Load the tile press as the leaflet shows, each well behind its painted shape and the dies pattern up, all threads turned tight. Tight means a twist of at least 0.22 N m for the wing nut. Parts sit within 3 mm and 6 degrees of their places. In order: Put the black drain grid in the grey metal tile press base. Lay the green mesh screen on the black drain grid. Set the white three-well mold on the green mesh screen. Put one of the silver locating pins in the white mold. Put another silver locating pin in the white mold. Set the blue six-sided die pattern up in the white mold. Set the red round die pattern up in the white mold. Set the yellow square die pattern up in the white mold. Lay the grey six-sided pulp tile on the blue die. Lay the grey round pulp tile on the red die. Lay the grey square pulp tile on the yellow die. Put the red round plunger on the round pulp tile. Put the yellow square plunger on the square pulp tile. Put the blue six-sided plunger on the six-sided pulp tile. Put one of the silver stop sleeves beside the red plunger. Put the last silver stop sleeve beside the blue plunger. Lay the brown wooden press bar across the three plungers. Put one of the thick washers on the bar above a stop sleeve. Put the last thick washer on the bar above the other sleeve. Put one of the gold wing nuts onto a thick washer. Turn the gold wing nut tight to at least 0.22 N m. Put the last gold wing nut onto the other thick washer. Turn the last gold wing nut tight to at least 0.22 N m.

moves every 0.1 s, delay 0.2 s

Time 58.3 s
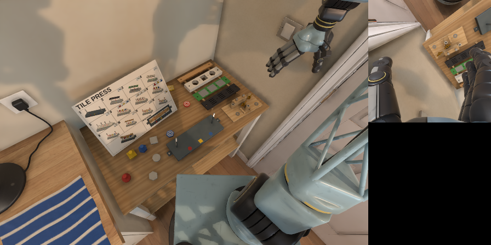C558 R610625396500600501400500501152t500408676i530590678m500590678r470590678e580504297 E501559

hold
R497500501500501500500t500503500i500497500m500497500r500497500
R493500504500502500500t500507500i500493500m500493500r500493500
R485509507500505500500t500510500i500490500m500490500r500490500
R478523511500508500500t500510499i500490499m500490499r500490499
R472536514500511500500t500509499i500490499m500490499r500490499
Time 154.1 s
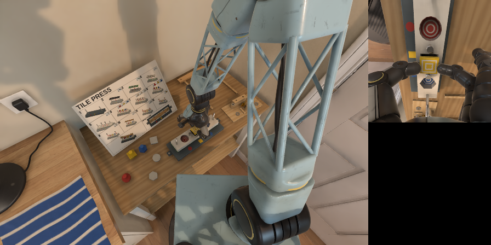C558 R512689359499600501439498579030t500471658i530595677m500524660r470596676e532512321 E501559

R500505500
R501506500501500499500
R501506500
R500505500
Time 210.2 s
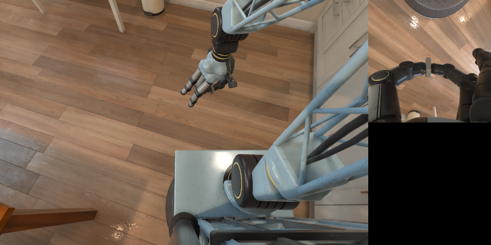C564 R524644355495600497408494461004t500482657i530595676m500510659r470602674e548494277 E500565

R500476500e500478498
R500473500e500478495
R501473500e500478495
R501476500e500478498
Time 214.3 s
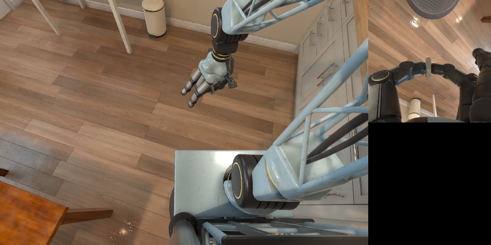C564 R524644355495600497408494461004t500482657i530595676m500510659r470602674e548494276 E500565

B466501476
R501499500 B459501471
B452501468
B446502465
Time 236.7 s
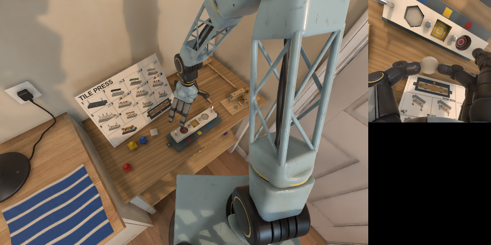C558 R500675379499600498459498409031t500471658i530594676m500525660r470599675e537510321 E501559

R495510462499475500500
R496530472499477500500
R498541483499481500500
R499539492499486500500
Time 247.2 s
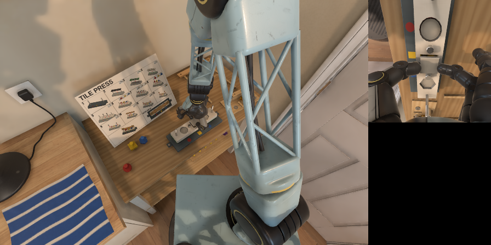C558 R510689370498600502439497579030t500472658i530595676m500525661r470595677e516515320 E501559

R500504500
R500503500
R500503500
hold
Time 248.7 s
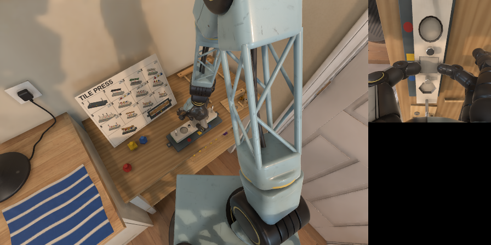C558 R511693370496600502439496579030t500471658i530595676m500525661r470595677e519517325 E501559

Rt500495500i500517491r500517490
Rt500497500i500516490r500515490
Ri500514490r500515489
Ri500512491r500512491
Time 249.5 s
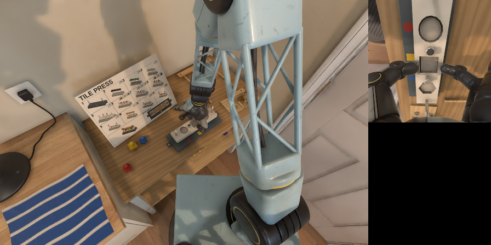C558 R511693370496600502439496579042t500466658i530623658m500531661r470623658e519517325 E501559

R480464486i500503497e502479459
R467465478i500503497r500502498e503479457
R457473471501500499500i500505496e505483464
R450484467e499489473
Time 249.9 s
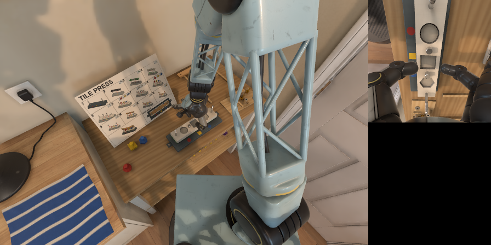C558 R507683368495600502439495579042t500466658i530621660m500531661r470623659e519511314 E501559

R447492466i500505496r500503497e490495477
R447497465500500500500i500504497e481499479
R447501464i500502498
R447505464
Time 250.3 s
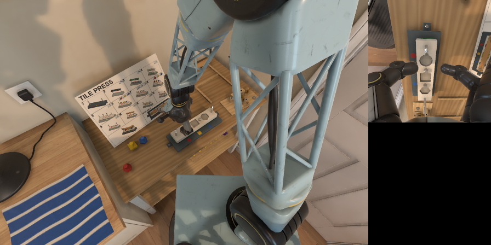C558 R488675355496600503439495579042t500466658i530623658m500531661r470623659e519506301 E501559

R446510464500501500500
R446513465
R447516465501500501500
R449518466501500501500
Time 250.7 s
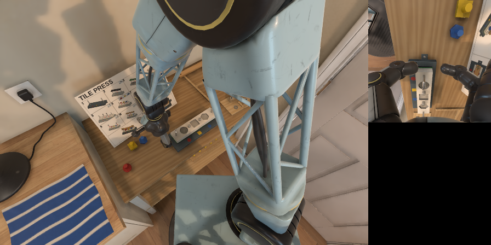C558 R464677338497600504440495580042t500466658i530623659m500531661r470622659e504509293 E501559

R449520465
R451520467
R457519471
R466518477501500501500
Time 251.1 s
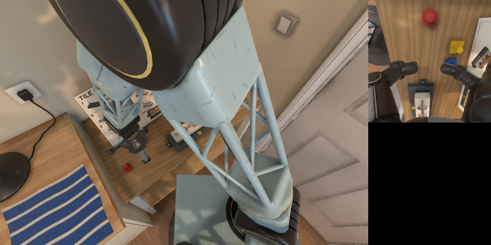C558 R446684325497600505440494580042t500466658i530623659m500531661r470622659e492513288 E501559

R479518486
R490515493
R498508499
hold
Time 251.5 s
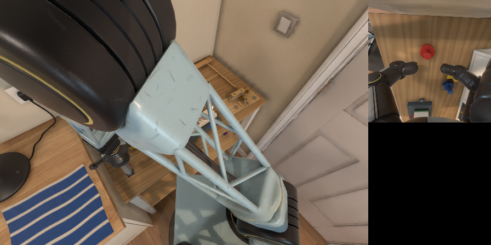C558 R431693315497600506440494580042t500466658i530623659m500531661r470622659e478521283 E501559

hold
hold
R500503499t500502500i500502498m500498499r500502498
R501506498t500506500m500495499
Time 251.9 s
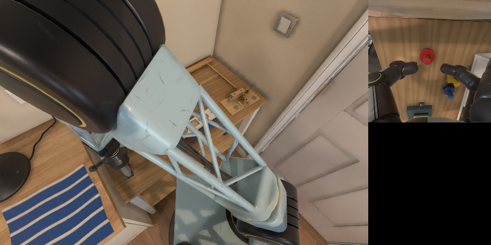C558 R431694315496600506440493580042t500466658i530623659m500531661r470622659e477521283 E501559

R501510498t500506500m500494500
R501511499t500505500m500495500
R500511500t500501500m500499500
R499510500t500500499i500502498m500497498r500502498
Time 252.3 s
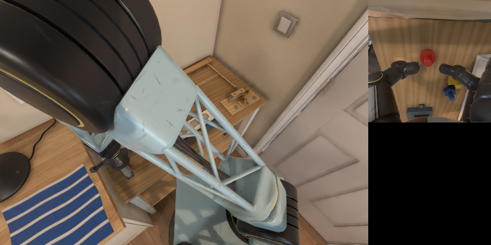C558 R431696314496600506440493580035t500470658i530622659m500528660r470622660e476523284 E501559

R500511500t500499500i500503497m500499500r500503497
R501510500m500500501
R501506500t500501500i500503498m500498500r500503497
Ri500503497m500499500r500504496
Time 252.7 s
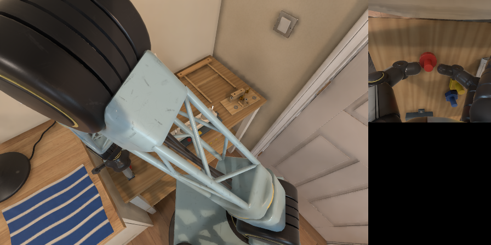C558 R431701314496600505440493580030t500471658i530621660m500525659r470621661e473526286 E501559

R500500500m500498499
Rt500502500i500502498m500501500
hold
Rt500503500m500497500
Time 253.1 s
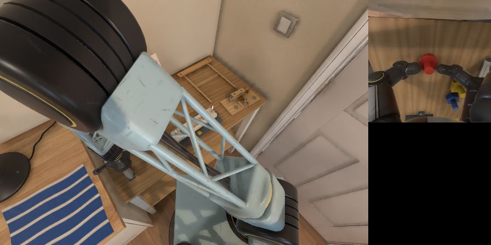C558 R431702314496600506440493580029t500472658i530623658m500524660r470620661e472527286 E501559

Rt500505500m500496500
Rm500496500
Rt500504500m500496501
Rt500503500m500496501
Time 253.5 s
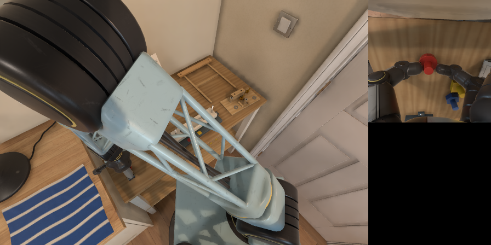C558 R431702314496600506440493580023t500475658i530624657m500521660r470620661e472527286 E501559

Rt500503500m500495500
Rt500504500m500495500
Rt500501500m500499500
Rt500501499i500499501m500496498r500504497
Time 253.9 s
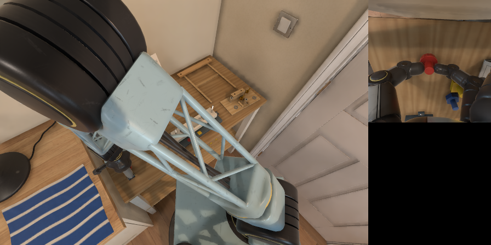C558 R431702314496600506440493580015t500479658i530624657m500517661r470620661e472527286 E501559

Rt500503497i500493506m500493495r500500499
Rt500505496m500490494r500496503
Rt500505497i500492506r500492506
R502494501t500505497i500492506m500491496r500492506
R505483503500502500500t500505498i500492506r500492506
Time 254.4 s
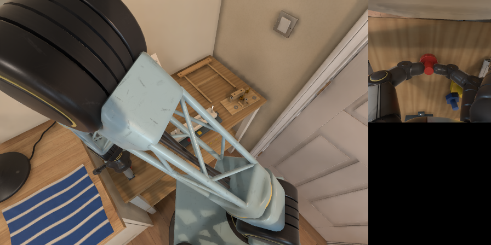C558 R431702314496600506440493580013t500479657i530620661m500516659r470619661e472527286 E501559

R515471510500504500500i500492505r500492505
R529464519500507500500i500492505r500492505
R542463527499510500500i500492505r500492505
R549465532499512500500i500492505r500492505
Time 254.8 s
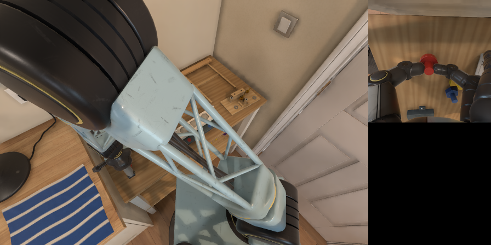C558 R433696316496600506442493581013t500479657i530610668m500515659r470610668e477522285 E501559

R552468534500513500500i500492505r500492504e541477502
R553471535500514499500e538480499
R553472535500515499500
R554473536500515499500i500499500r500497501
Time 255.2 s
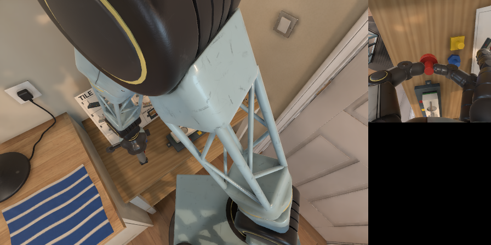C558 R451682329496600506455493589013t500479657i530601674m500515659r470600674e495512287 E501559

R555474535500515499500
R555477536500515499500
R554487537500514499500i500498500
R554502536500513499500
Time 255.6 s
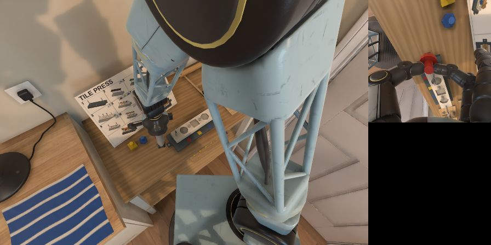C558 R473671343498600506475494596012t500479657i530598675m500515659r470596676e511505288 E501559

R544521530500512499500i500497501
R529537519500510498500
R514542509501507498500
R505534503501504499500
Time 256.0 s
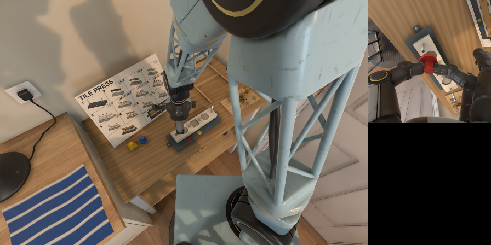C558 R494671358499600506493494600012t500479657i530595676m500515659r470595676e516505295 E501559

R502520501501502500500
R501509500
Rm500493497r500499500
Rt500503499m500496499
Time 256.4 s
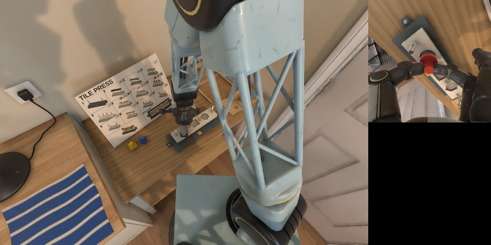C558 R498684360500600506500494600012t500479657i530594676m500515659r470595676e510511307 E501559

Rt500502499i500503499m500497499r500503499
Ri500505498r500505498
R500502500500500501500i500506497r500506497
R500504500m500496498r500504498
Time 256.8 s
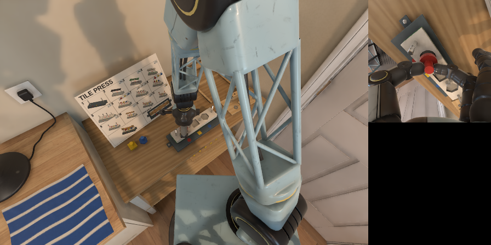C558 R498685360500600506500494600013t500479657i530596676m500516660r470596675e509512308 E501559

R500506500500500502500
R500505499
R501505499i500502499r500502499
R500505500
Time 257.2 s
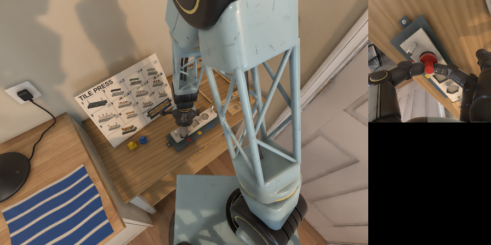C558 R497687360499600506500494600013t500479657i530601673m500516660r470601673e510512310 E501559

R499505500
R500505500
R500504500
R500503500
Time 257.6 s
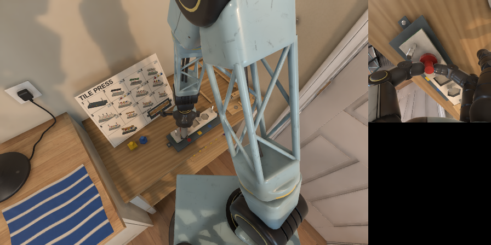C558 R498689360498600506500494600013t500479657i530602673m500516660r470602673e510513312 E501559

hold
hold
hold
Rt500501499m500497499
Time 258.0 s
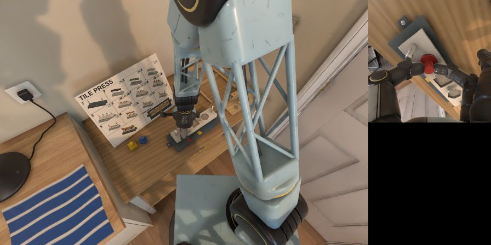C558 R497690360498600506500494600013t500479657i530602672m500516660r470602672e510514313 E501559

Rt500501500m500499500
Rt500499500m500501500
hold
Rt500499500m500501500
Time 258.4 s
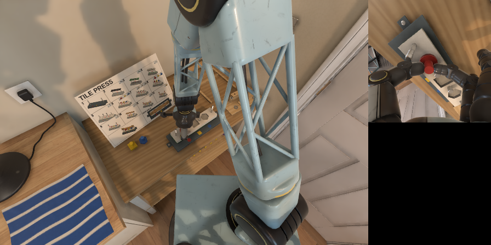C558 R497690360498600506500494600014t500479657i530602672m500516660r470602672e510514313 E501559

Rt500498500m500501500
Rt500496500m500504500
Rt500493500i500509495m500508500r500509495
Rt500495500i500514491m500506500r500514491
Rt500498500i500517488r500516489
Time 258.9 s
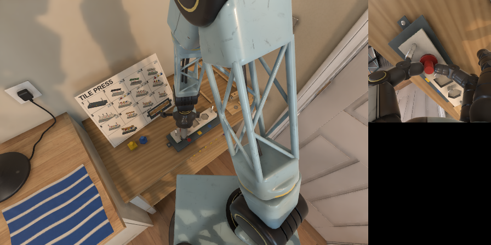C558 R497690360498600506500494600020t500476657i530602672m500519660r470603672e510514313 E501559

Ri500513490r500513490
Ri500509493r500509493
R500497500i500505496r500506495
R500487500500501500500i500503498
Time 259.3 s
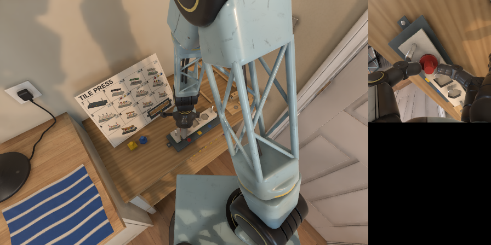C558 R497690360498600506500494600028t500473657i530620660m500524660r470620661e510514313 E501559

R499475499500504500500
R493464497500511500500i500501499e507482464
R487459496500517500500e511482461
R476470495500521499500e504489470
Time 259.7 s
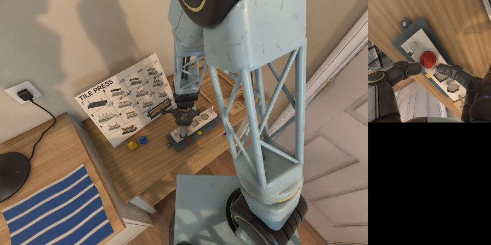C558 R497683360498600506504494600028t500473657i530625657m500524660r470624657e511511308 E501559

R467486492499523499500i500503497e490498482
R460498491499525499500e476505488
R455505489500528499500
R453510488500531499500
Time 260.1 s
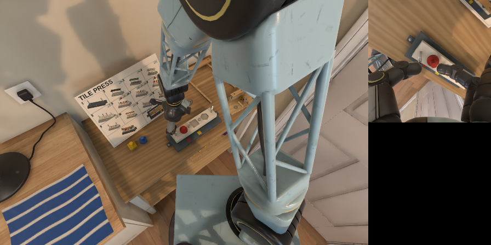C558 R487673357500600506534494594028t500473657i530621660m500524660r470624657e513506296 E501559

R450511488500533500500i500504496
R449508488500534500500
R448503487500535500500
R444499486500537500500
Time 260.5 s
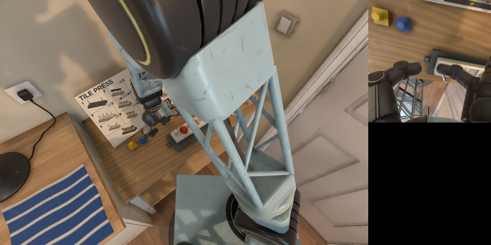C558 R468676352504600505571494570028t500473657i530622659m500524660r470624657e497511291 E501559

R441499487500538500500
R444509487501536500500
R452523488500533500500
R469536492500527501500
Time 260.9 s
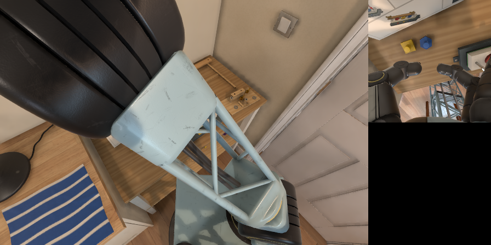C558 R445676346506600502597494525028t500473657i530622660m500524660r470624657e481518281 E501559

R484538497500520501500
R496531500500512501500
R499521500500507501500
R501510500
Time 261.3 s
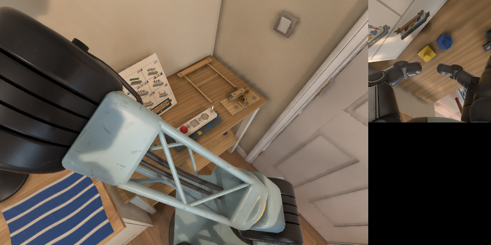C558 R433690343507600500599493490028t500473657i530622660m500524660r470624657e465531278 E501559

R501503500
hold
R501500500
hold
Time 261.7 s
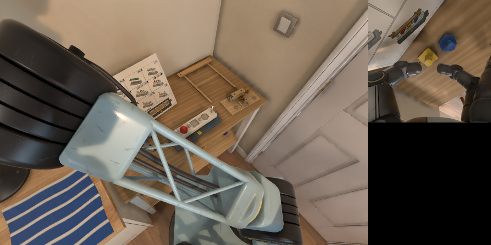C558 R433694343506600499599494486028t500473657i530622660m500524660r470624657e462534280 E501559

hold
R500502499
R500505499500500501500
R500509499
R501510500
R500510500
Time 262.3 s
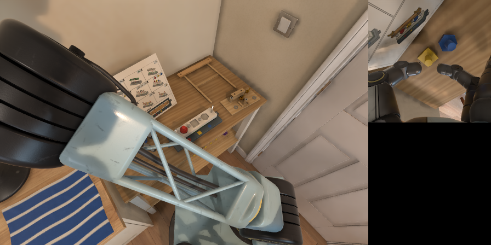C558 R433695343505600499599495486028t500473657i530622660m500524660r470624657e462535281 E501559

R500510500
R500510500
R501510500
R500506500
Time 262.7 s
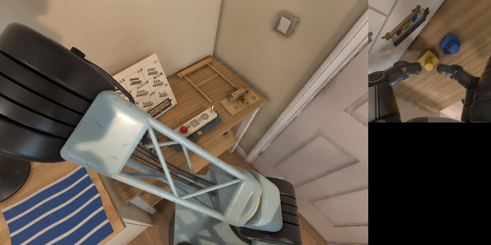C558 R433699342505600499599495486028t500473657i530622660m500524660r470624657e460537282 E501559

hold
hold
hold
Rt500504501i500503497m500496500
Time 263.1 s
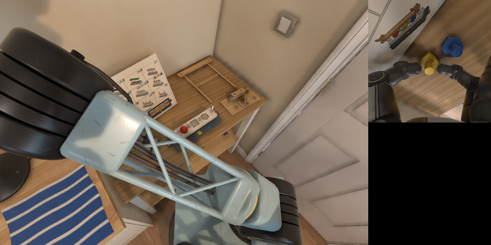C558 R433702342505600499599495486028t500473657i530622660m500524660r470624657e459538283 E501559

Rt500505501m500495500
Rt500505500m500495500
R501500500t500504500m500495500
Rt500503500m500495500
Rt500503500m500495500
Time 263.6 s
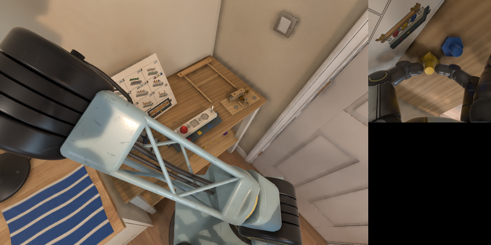C558 R433702342505600499599495486018t500478658i530621660m500519660r470624657e459538283 E501559

Rt500499499m500499499
Rt500501498i500502498m500496497r500498502
Rt500503497i500499501m500493496r500493506
Rt500505497i500495504m500491496
R500494500i500493506r500492506
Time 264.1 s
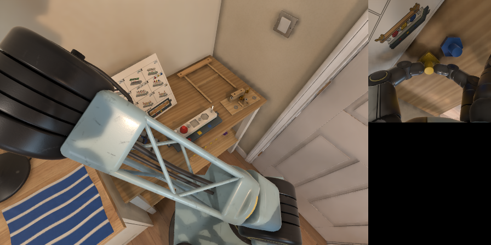C558 R433702342505600499599495486015t500478658i530621660m500517660r470624657e459538283 E501559

R500484500t500506498i500492506m500492497r500492506
R504469501i500493505r500492506
R510456503i500495503m500492496r500492505
R520450507i500499501m500491496r500492505
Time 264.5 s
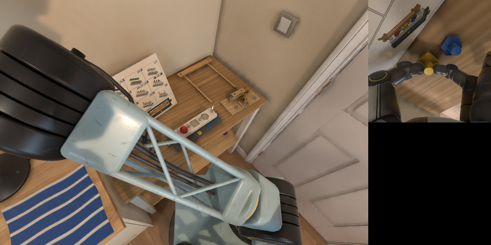C558 R433699342505600499599495486013t500479657i530614666m500515659r470615665e460537282 E501559

R532452511i500501499r500492505
R544460515r500492505
R552470517r500492504e531476502
R557479519500501499500e528481507
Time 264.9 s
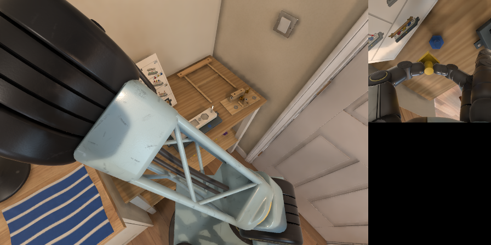C558 R440681345505600500599495486012t500479657i530605672m500515660r470605671e472524278 E501559

R559486520e526485511
R560492520r500496501
R561497519
R561500520
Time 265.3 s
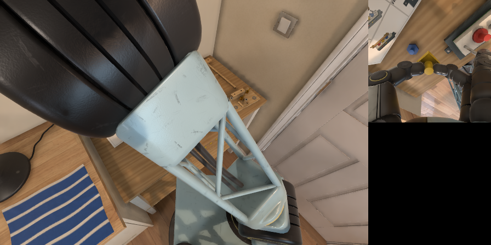C558 R462671353505600500599495485012t500479657i530603674m500515660r470597675e485516281 E501559

R560503520
R559508520500501499500
R558513519
R552519517
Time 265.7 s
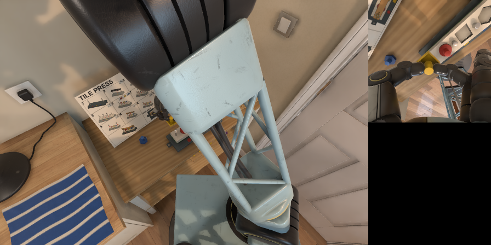C558 R486671361505600500599495486012t500479657i530603674m500515660r470594676e495512290 E501559

R542524514
R528525509
R514522505
R505515501
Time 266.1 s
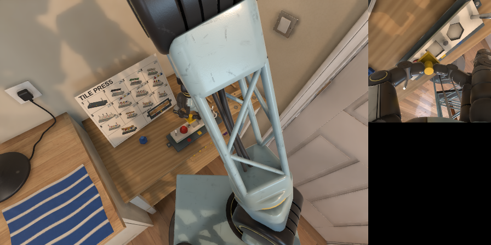C558 R507678369505600499599495485012t500479657i530603674m500515660r470594676e499514303 E501559

hold
hold
R500499500
hold
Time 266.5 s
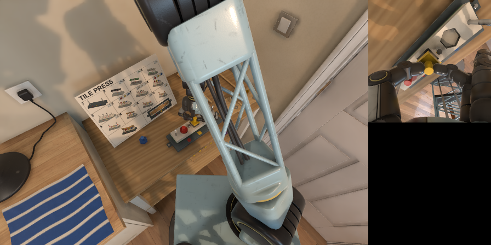C558 R511685370506600499599494485012t500479657i530603674m500515660r470594676e498518310 E501559

hold
R500502500
R500505500499499500500
R500506500
R501506500498499500500
